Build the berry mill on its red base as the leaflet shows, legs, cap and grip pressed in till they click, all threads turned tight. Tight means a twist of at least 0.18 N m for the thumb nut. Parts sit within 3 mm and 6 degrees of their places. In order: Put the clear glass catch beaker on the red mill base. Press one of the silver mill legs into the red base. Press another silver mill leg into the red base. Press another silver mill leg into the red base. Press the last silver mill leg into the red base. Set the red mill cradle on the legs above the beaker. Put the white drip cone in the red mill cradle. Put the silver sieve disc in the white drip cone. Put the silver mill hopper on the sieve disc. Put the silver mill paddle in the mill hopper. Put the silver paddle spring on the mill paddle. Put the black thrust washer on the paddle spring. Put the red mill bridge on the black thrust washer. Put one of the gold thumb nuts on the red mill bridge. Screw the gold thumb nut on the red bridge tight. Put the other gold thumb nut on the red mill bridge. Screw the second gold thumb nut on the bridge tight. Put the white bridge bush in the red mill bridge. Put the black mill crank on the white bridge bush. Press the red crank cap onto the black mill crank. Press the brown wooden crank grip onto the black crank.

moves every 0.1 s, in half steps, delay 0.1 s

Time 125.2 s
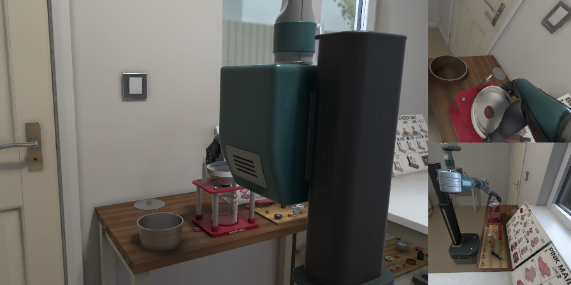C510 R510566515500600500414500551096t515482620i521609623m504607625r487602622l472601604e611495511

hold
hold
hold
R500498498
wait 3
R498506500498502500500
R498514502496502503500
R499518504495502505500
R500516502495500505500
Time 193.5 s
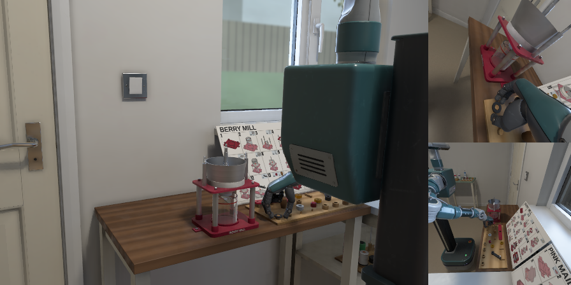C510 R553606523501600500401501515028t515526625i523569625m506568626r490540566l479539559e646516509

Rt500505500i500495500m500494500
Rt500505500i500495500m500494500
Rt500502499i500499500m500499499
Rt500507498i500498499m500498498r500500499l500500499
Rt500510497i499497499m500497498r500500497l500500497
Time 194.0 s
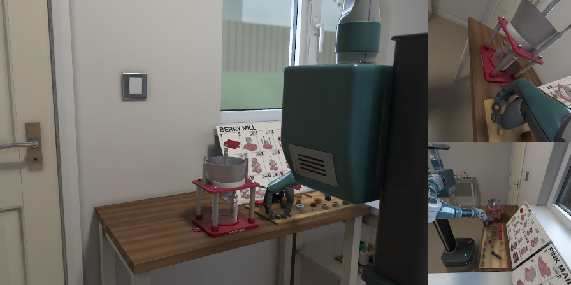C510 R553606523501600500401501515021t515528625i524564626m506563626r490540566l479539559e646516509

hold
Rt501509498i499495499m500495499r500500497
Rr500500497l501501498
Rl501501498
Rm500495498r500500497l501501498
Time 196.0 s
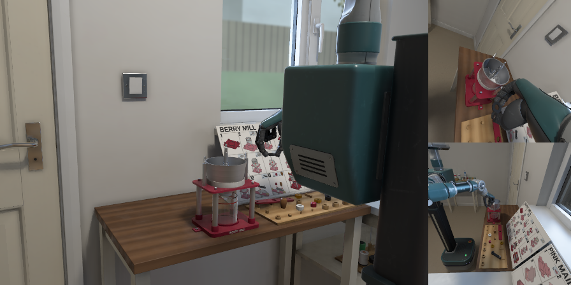C510 R542554521501600500401501515019t515530624i524564626m506563626r490543556l478542551e649500506

R406448483
R404452483e412456534
R404456483e411454526
R410466482e414460520
R421482484
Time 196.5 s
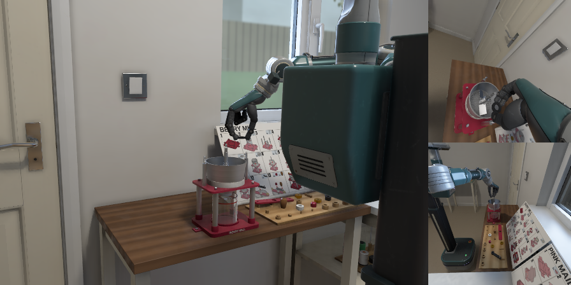C510 R519542517501600500401501515019t515530624i524564626m506563626r490543556l478542551e627488516

R448508490
R477532494
R495530497
hold
hold
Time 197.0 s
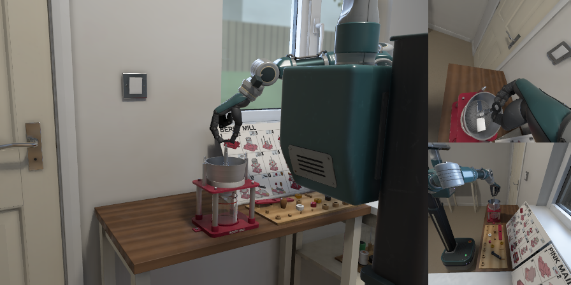C510 R510545516501600500401501515019t515530624i524564626m506563626r490543556l478542551e615487519

hold
hold
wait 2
R500504498498500502500
R500508500497500505500
R500508500
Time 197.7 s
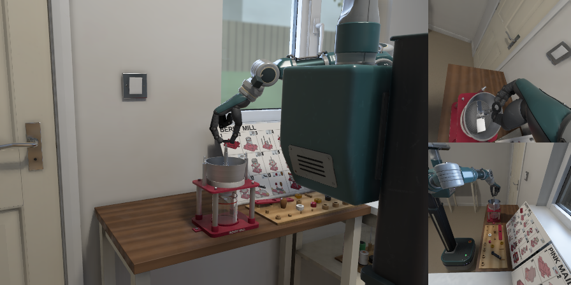C510 R510546516500600500401500515019t515530624i524564626m506563626r490543556l478542551e615487519

R500504500
R499508496
R499514496
R499518496
R500518498
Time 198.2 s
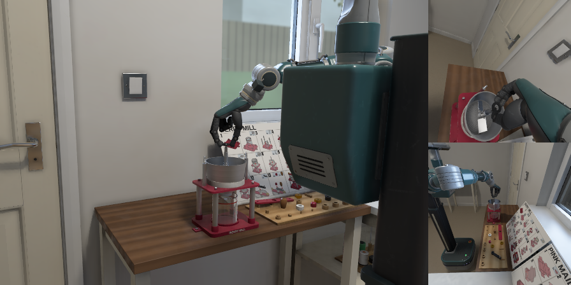C510 R510548516499600499401499515019t515530624i524564626m506563626r490543556l478542551e616489519

R499520496
R499520496
R499520496
R500518498e498502500
hold
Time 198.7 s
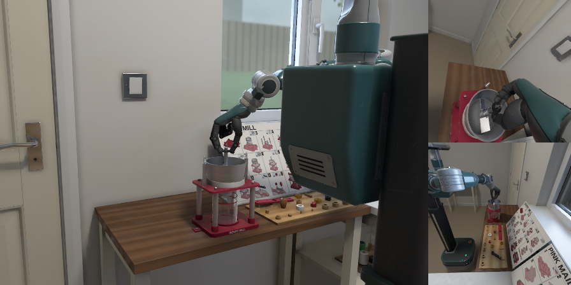C510 R510553516499600499401499515019t515530624i524564626m506563625r490543556l478542551e616491520

hold
R499500496
R499500496
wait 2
R499506496
R499514496
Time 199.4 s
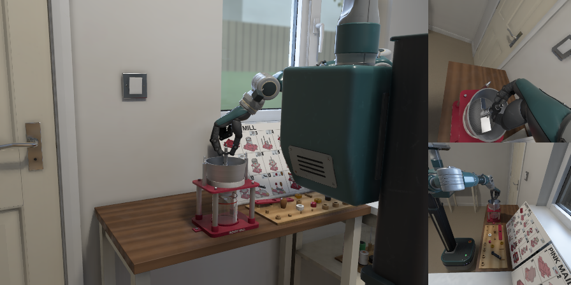C510 R510554517499600499401499515019t515530624i524564626m506563625r490543556l478542551e615491520

R499520496
R498520498
R498520498
R499520496
R499514496
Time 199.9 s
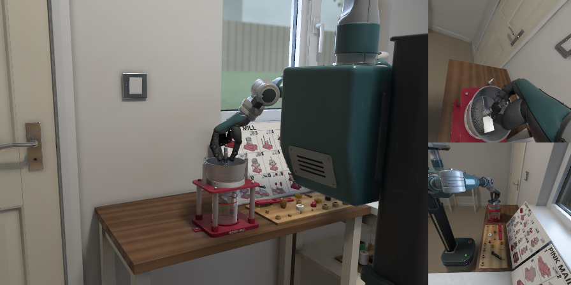C510 R510559517499600499401499515019t515530624i524564626m506563625r490543556l478542551e615493521

R499508496t502509498
hold
hold
hold
Rt500504499i500498499m500498499
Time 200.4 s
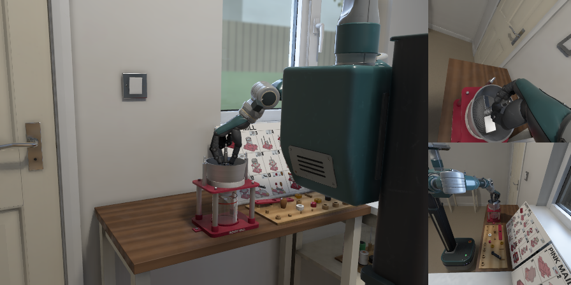C510 R510561516499600499401499515019t516530625i524564626m506563625r490543556l478542551e614494521

Rt499500500i500499500m500500501
Rt500499500i500501500m500501500
Rt500499500i500502500m500502500
Rt500498500i500503500m500502499
Rt500497500i500503500m500503500
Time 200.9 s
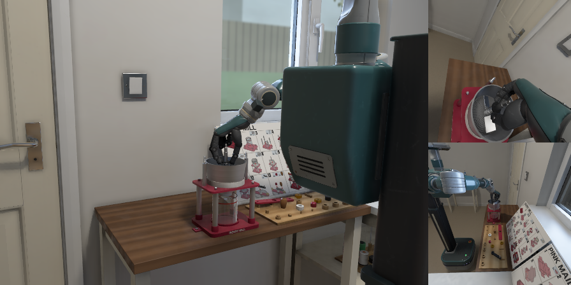C510 R510561516499600499401499515023t516528625i524566626m506564626r490543556l478542551e614494521

Rt500492500i500508500m500509500r500499504l500499503
hold
Rt499495500i500505500r500498507l501498506
Rl500499503
Rr500500503l500500503
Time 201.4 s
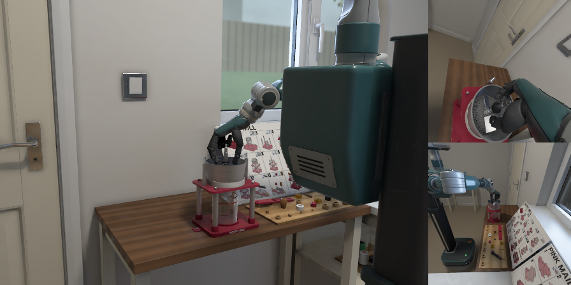C510 R510561516499600499401499515039t516520625i524574626m506573626r490541561l479540555e614494521

Rr500500502l500500502
Rr500500502
Rr500499503
R500500498l500500501
hold
R499480496
R499446496l501499501
R504418501500502500500e514464488
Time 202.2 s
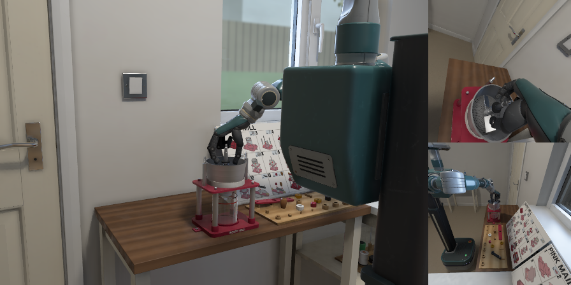C510 R510560517499600499401499515040t515519625i524574626m506574626r490540566l478540559e615494521

R514408512500508500500
R533436527500516498500
R554488544500528498500
R568532556500536498500
R573550561500538498500e560524484
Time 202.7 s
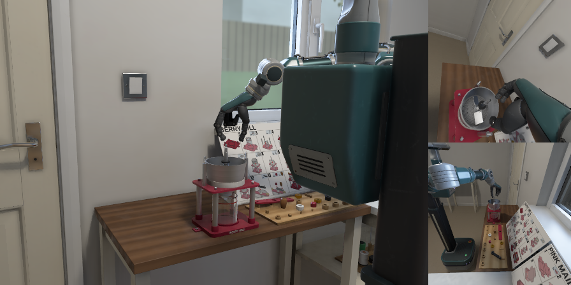C510 R516545522499600499403499526040t515519625i524574626m506574626r490540566l479539559e622488517

R572552559502538498500e556524483
R570552558502538500500e552528484
R570554558502538498500e548530484
R570554560502538498500e540532485
R570554560502538498500e540528484
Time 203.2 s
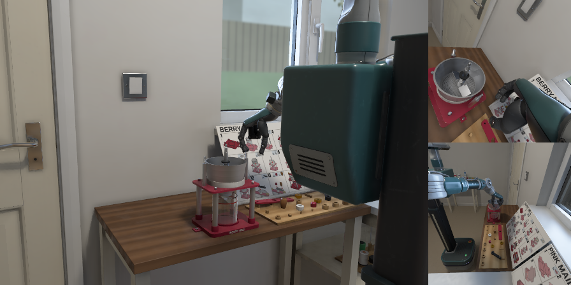C510 R535558538499600499417500556040t515519625i524574626m506574626r490540566l479539559e636495513

R570552560500536498500
R568554558500536498500
R566562556502536498500
R558574547502530500500
R547584539502524500500
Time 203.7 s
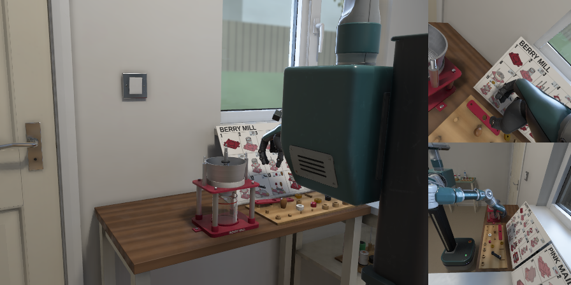C510 R552572553500600499439501580040t515519625i524574626m506574626r490540566l479539559e644502510

R533590527502518500500e495528507
R519592515502512500500e484528513
R507582505e484526513
R502568498
R500542498500500500500
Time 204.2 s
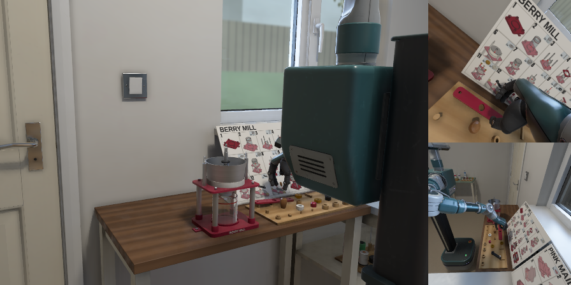C510 R560595560500600500451500587040t515519625i524574626m506574626r490540566l479539559e642510512

hold
R498502498
hold
hold
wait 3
R502510498
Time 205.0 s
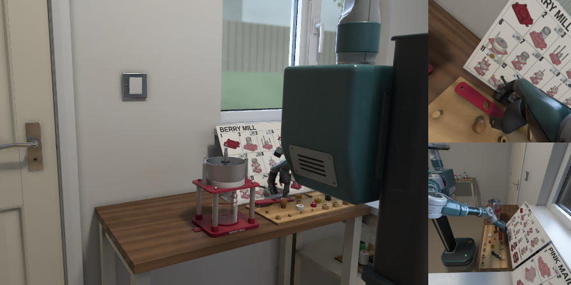C510 R560600560500600500451501587040t515519625i524574626m506574626r490540566l479539559e641512513

R504524497
R502528498
R500522498
R500512498
hold
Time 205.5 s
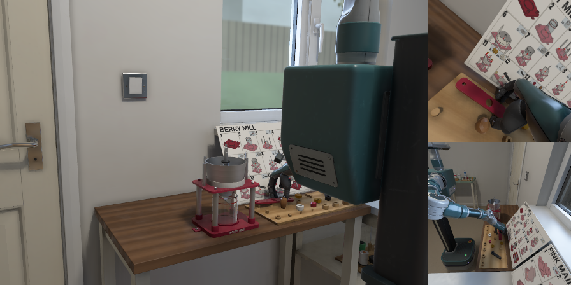C510 R561606560500600499451501587040t515519625i524574626m506574626r490540566l479539559e640514513

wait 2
Rt500506500i500494500m500494500
hold
Rt500506500i500494500m500494500
Rt500506500i500494500m500494500
Rt500501500i500494500m500497500
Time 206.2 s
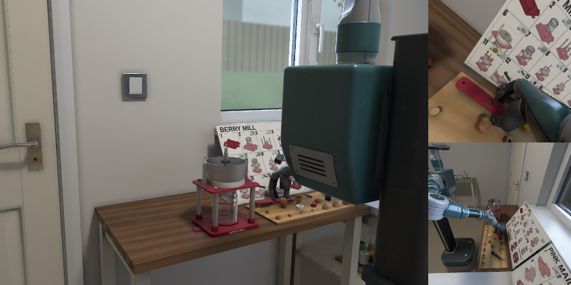C510 R561606560500600500451501587029t515525625i524568626m506568626r490540566l479539559e640515513

Rt500505499i500497499m500497499
Rt501515496i499494498m500494497r500500497l500500498
Rt502524493i498491497m499491496
Rt502525492i498490497m499490496r500500497l501500497
Rt503525492i498488497m499488496r500500497l501501497
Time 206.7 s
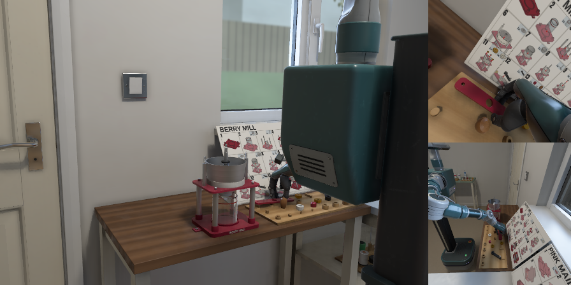C510 R561606560500600499451501587025t515526625i524566626m507566625r490540564l479539558e640515513

Rr500500497
Ri499488496r500500497l500500498
Rr500500497l500500498
hold
R499484496t502524492r500501497l500501498
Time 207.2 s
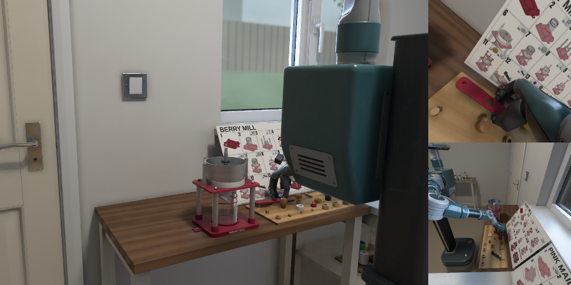C510 R561606560500600500451501587025t515527625i524566625m506566626r491540560l479540554e640515513

R499458496
R498426498502500500500
R498402498r499501498l500501499
R497388496e523454482
R499384496e520452483
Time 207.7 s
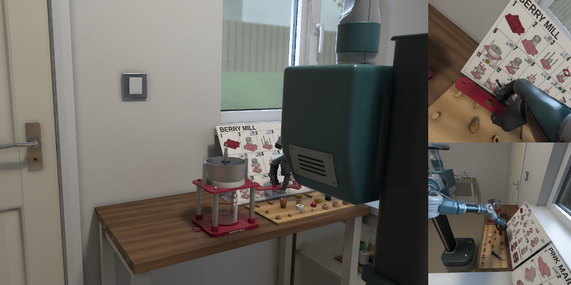C510 R561590560500600500451500587025t515527624i524566625m506566626r490541557l479541552e643510511

R499384496r500502499l500501499
R499386496
R493388491500500498500
R481390483
R462402466
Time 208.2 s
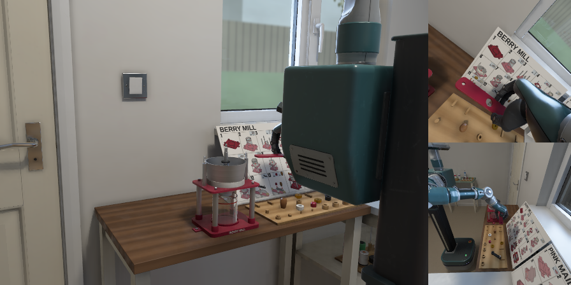C510 R560562559501600500451500587025t515527624i524566625m506566626r490543556l478542551e648501507

R445422448502500498500e468460513
R428446432501500496500e451456522
R419466426501500496500e437454526
R415480422501500496500e428460530
R415484422501500496500e417458527
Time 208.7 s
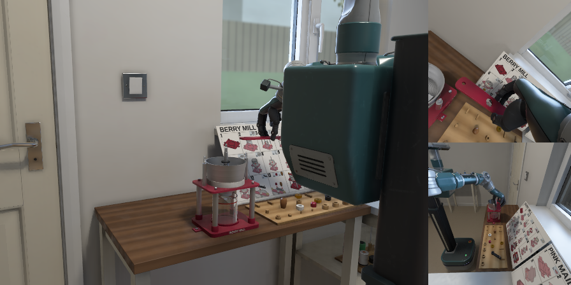C510 R544547545503600501452500587025t515527624i524566625m506566626r490543556l478542551e639491511

R414486420501500496500
R416486420501500496500
R419486422501498496500
R424486427501498496500e406464507
R436494441502500498500
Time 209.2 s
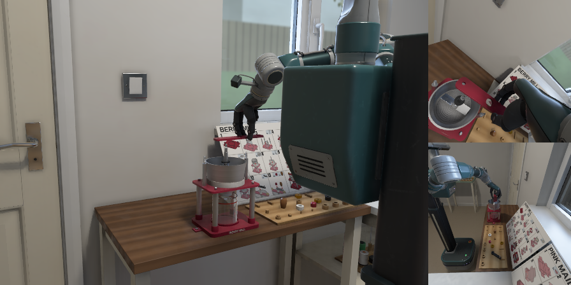C510 R523543526507600503451501587025t515527624i524566625m506566626r490543556l478542551e616481517

R455508457
R476516474
hold
hold
hold
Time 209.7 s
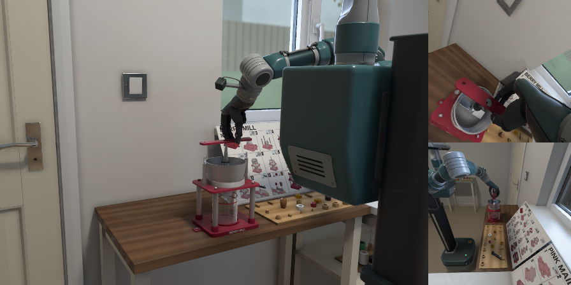C510 R516545519508600504452500588025t515527624i524566625m506566626r490543556l478542551e602478517

R497498496
hold
hold
hold
R500508498502500502500
R498516498503498504500
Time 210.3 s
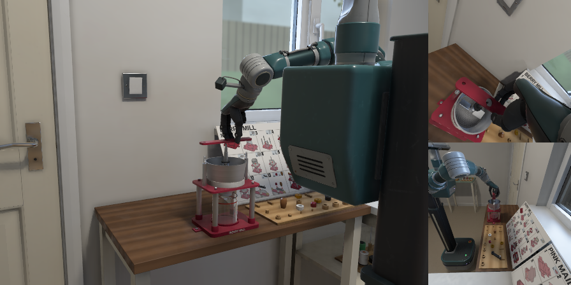C510 R515545519508600504452500587025t515527624i524566625m506566626r490543556l478542551e602478517

R497520496
R499520496
R500520498
R500518498
R499512496
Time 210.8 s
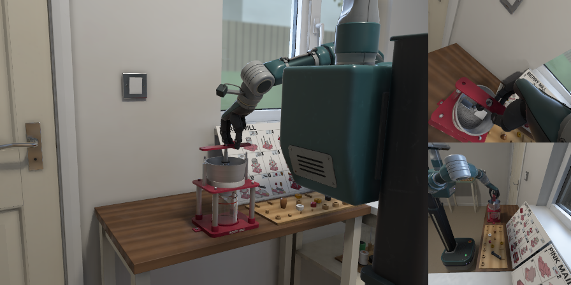C510 R515550519507600505451499587025t515527624i524566625m506566626r490543556l478542551e602480518

R499504496
hold
hold
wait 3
R500506498
R502512498500500502500
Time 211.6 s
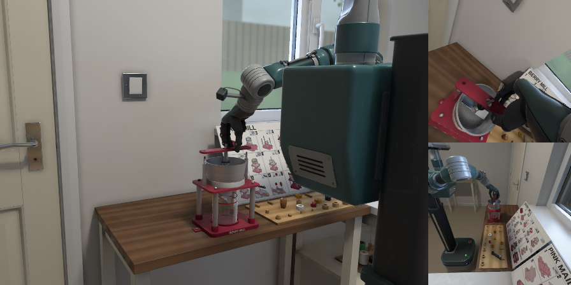C510 R515551519506600505451499587025t515527624i524566625m506566626r490543556l478542551e602481519

R502516498e502504502
R500512498
R499512496
R499510496
R499506496
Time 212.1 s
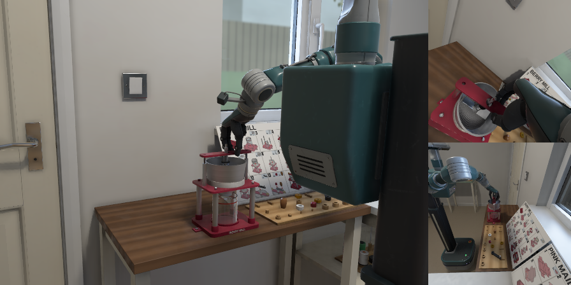C510 R515555519506600505451498587025t515527624i524566625m506566626r490543556l478542551e601482519

hold
hold
R497506496
R497510496
R500514498
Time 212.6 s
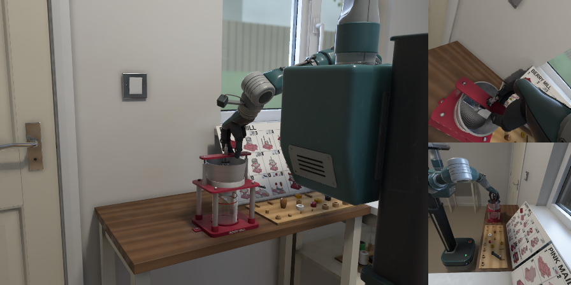C510 R515556519506600505451498587025t515527624i524566625m506566626r490543556l478542551e601483520

R500512498
R499510496
R499506496
hold
hold
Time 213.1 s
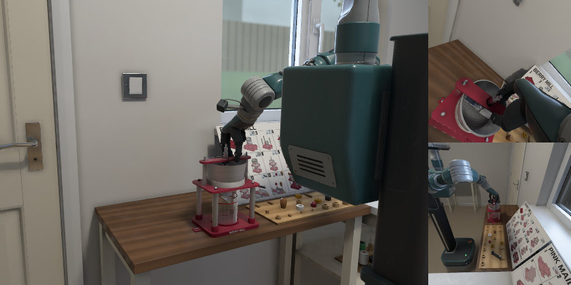C510 R515559519506600505451498587025t515527624i524566625m506566626r490543556l478542551e600485520

hold
Rt500512497i499494499m500494498
Rt501500500i500499500m500499500
Rt500499500i500501500m500501500
Rt500499500i500502500m500502500
Rt500499500i500502500m500503500
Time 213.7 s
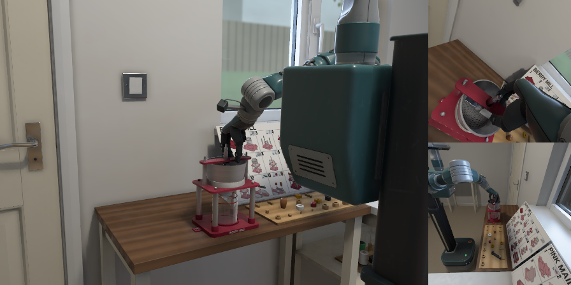C510 R515559519506600505451498587028t515524625i524567626m506567626r490543556l478542551e600485520

Rt500498500i500503500m500503500
Rt500494500i500506500m500506500r500498504l500498503
Rt500496500i500505500r500499504l500499503
Rr500498507l501498506
Rl500499503
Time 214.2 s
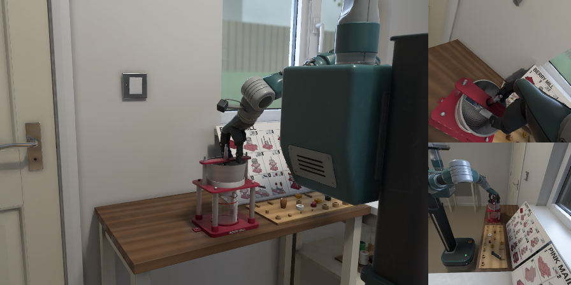C510 R515559519506600505451498587039t515520625i524574626m506574626r490542559l478541553e600485520

Rr500500504
Rr500500502l500500502
Rr500500502
hold
Rr500500502l501500501
Rr500499501
R499488496l500500501
R499466496l500499501
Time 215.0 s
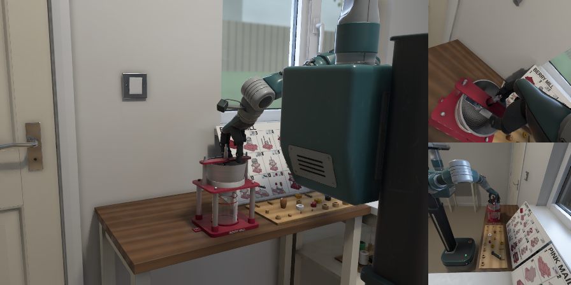C510 R515559519506600505451498587040t515519625i524574626m506574626r490541566l479540558e600485520

R498442498
R498426498e516464485
R500438498e514468486
R499464496
hold
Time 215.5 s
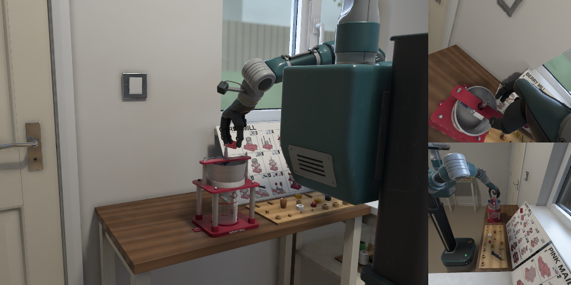C510 R515546519505600505451498587040t515519625i524574626m506574626r490540566l479539559e603478518

hold
hold
hold
hold
R518498513500498500500t500504499i499497499m500497499
R539500530498494500500t500509498i499495499m500495498r500501498l500501498
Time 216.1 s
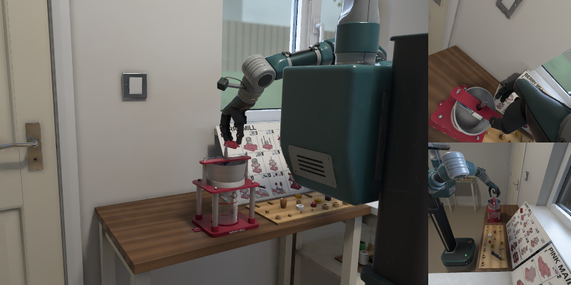C510 R515545519506600505451498587040t515519625i524574626m506574626r490540566l479539559e603478517

R560520547498490502500t500503499i500498499m500498499r500501500l501500500
R569546554498488502500t500505499i500498500m500498499r500500499l500500499e593548497
R572562559500488500500t500496501i500502501m500501501r500500501l500500501e592554493
R570562560500488500500i500501501l500500501e587550486
R572562557498488502500
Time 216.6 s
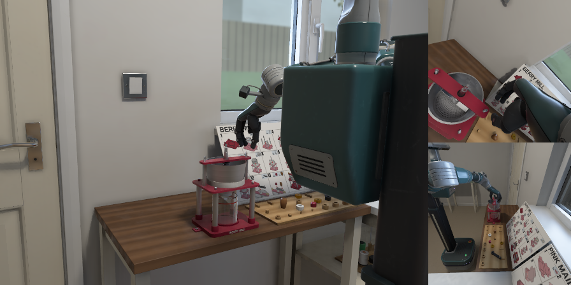C510 R530552531504600504444499583030t515526623i523571625m506571624r490540565l479539558e623487517

R572562557498488502500
R574564559498488502500
R572562559500488502500
R572562559500488502500e556534471
R572562557500488500500e545538475
